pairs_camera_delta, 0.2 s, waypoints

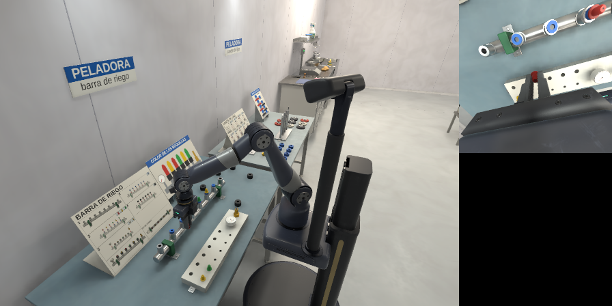R -177 303 1063, 1 88 47, 43 -43 80, 12. Base. Camera 925, -1 -88 -47

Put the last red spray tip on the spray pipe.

position x=-51 y=-12 z=+6 rotation rx=+0.1 ry=-0.1 rz=+0.3 grip=-4
